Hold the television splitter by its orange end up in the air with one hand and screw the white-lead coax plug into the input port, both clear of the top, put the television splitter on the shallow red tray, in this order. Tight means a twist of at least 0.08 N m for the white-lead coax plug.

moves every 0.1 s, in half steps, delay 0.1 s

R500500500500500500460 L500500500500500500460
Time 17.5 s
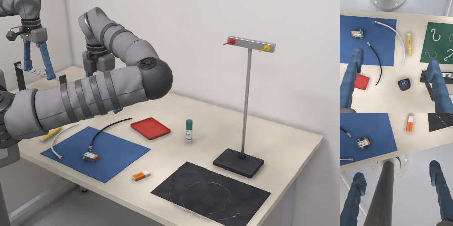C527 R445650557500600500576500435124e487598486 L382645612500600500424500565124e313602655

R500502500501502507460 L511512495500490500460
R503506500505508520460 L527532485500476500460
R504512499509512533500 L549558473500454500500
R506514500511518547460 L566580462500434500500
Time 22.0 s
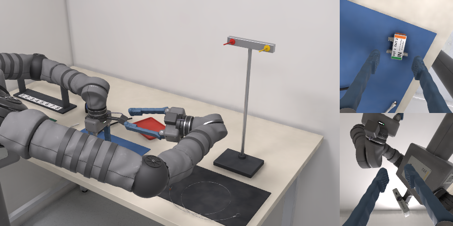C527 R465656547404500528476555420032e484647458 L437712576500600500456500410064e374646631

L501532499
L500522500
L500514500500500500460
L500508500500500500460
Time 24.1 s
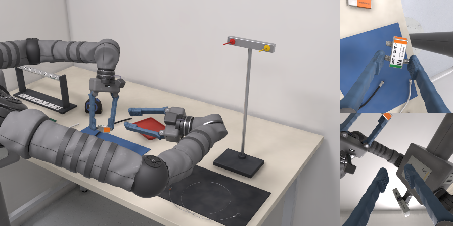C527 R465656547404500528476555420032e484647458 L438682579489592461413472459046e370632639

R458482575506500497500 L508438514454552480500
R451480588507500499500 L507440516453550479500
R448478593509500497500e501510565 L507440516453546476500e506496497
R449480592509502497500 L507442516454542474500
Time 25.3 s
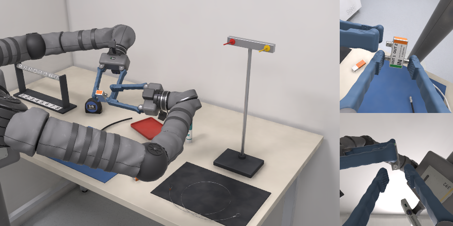C527 R448649577404500528478561424032e483652480 L441658585478561424404500528046e372627638

R489500502
R477500508499498501500
R466500510
R460500513
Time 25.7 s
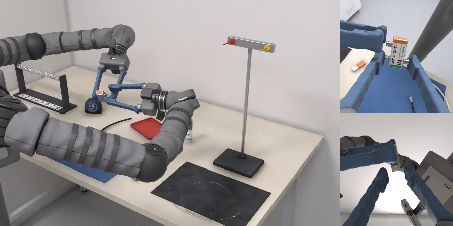C527 R446649578404500528478561424032e483652480 L441658585478561424404500528046e372627638

R463498510
R469498510
R477500508
R484500504
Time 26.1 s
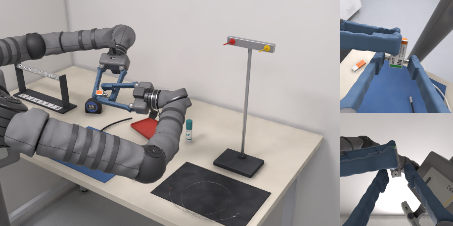C527 R439649580404500528478561424032e482654481 L441658585478561424404500528046e372627638

R491500503
hold
hold
R500500500499500499468
hold
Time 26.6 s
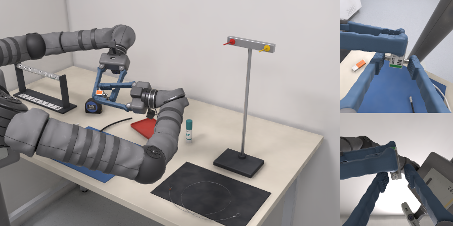C527 R438649580404500528478561424032e482655481 L441658585478561424404500528046e372627638

hold
hold
hold
hold
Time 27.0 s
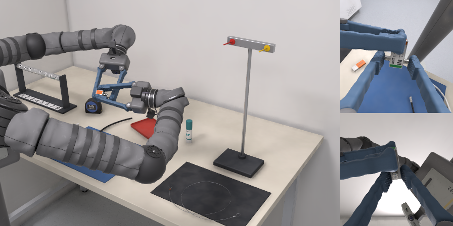C527 R438649580404501528478561423017e482654481 L441658585478561424404500528046e372627638

hold
hold
L500500500500502500515
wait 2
L500500500500500500500
hold
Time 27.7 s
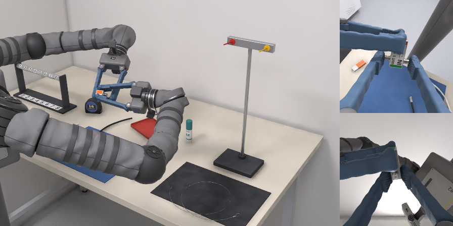C527 R438649580404501528478561423016e482654481 L441658585478561424404500528052e372627638

hold
L502492511
L509476530
L498466551508496503500
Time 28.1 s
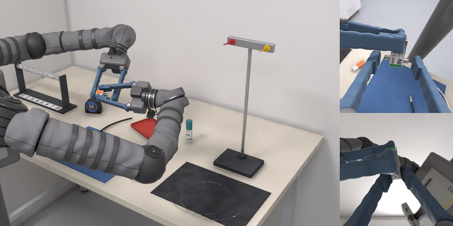C527 R438649580404501528478561423016e482654481 L441657586478561424404500528062e372627638

L474468563521488508500
R504500496 L444486560535478514500
R512500489497500503500 L422514546545470518500
R519500485494500503500 L411542525552464520463
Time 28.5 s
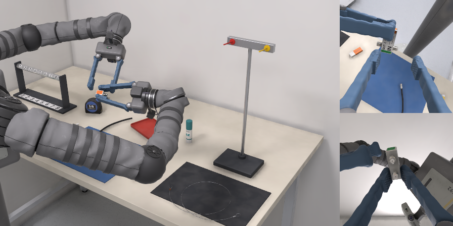C527 R438649580404501528478561423016e482654481 L436653596480570431402492520062e368620641

R522500482494500503500 L409562508553460519500e407520544
R517500486496500501500 L408574498553456516500e413530535
L413584492553454513500e421536527
L416590486551454510500
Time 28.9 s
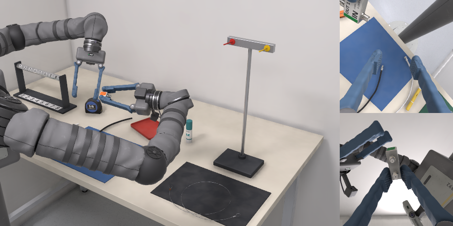C527 R442649577404500528477558422016e483654478 L421664597486587452402480491046e352622650

L420596482548454507500
L424600481544454503500
L428602479541456500500
L434606480538458497500
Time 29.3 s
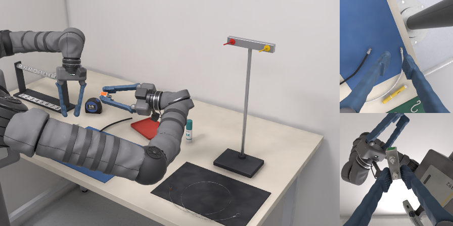C527 R442649577404500528477558421016e483653478 L407680594493597476410484460025e341628652

L440610480537460496500
L450606481531466495500
L461598485523474495500
L473582489514482498500e495550489
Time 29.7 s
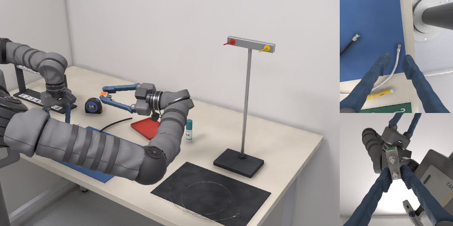C527 R442649577404500528477558421016e483653478 L397699591499600495421496438025e338636652

L485566492
L493544496
L499524499501500499500
hold
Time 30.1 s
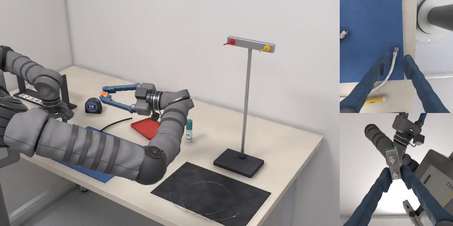C527 R442649577404500528477558421016e483653478 L394710590500600500425499434025e337644650

hold
hold
L501512501
L501524501
L500536503
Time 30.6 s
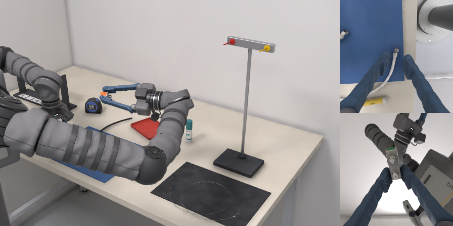C527 R442649577404500528477558421016e483653478 L395710590500600500425500434025e336644650

L501540501
L501536501
L501530501
L500524500
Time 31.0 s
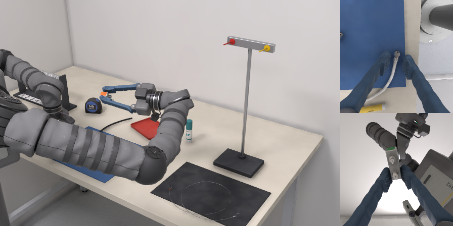C527 R442649577404500528477558421016e483653478 L395717590500600500425500434025e336647649

L500518500
L500512500
L500508500500500500484
hold
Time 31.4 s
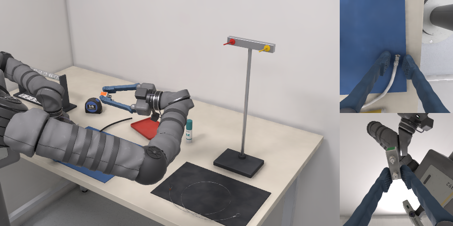C527 R442649577404500528477558421016e483653478 L395720590500600500425500434025e335649649

hold
hold
hold
hold
L500504500501500499500
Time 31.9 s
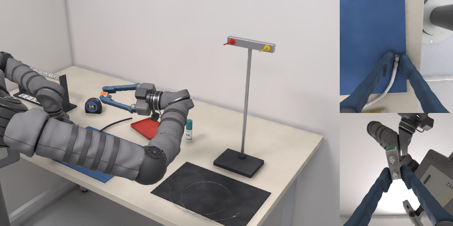C527 R442649577404500528477558421016e483653478 L395720590500600500425500434012e335649649

L500502500512500489500
L501498501521500478500e506488503
L503496500528500468500e528452509
L504494499525500468500e560408512
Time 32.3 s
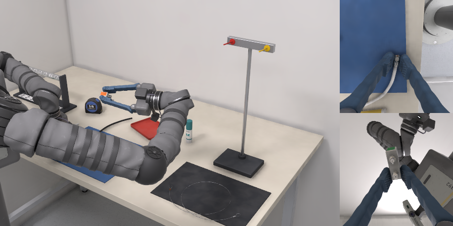C527 R442649577404500528477558421016e483653478 L395720590506600505425508434011e335649649

L504496499521500475500e583380507
L503496497515500483500e601366493
L500498500512500486500e615354474
L503498494510502488500e645334441
